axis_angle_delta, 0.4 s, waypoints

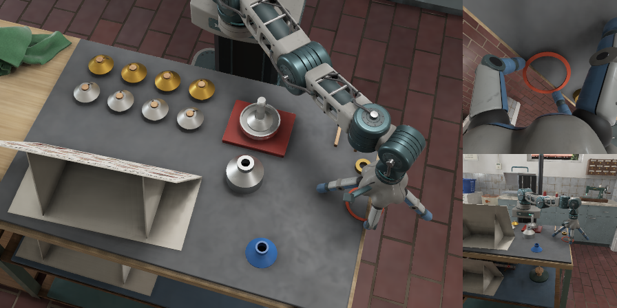R 577 463 21, 0 0 -100, -100 4 0, 82, tips 0 -49 158, 124 0 138, 0 52 158, -124 0 138. Base. Camera 1201 278 1238, -48 -12 -87, -25 97 0

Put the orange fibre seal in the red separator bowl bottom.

position: -0.2 -0.4 1.9; rotation: -0.03 0.01 -1.00 1.0; gripper: 8.0; thumb: 0.0 0.0 -0.1; index: 0.0 0.0 0.0; middle: 0.0 -0.2 0.0; ring: -0.1 0.0 0.0
base: 0.0 0.0 0.0
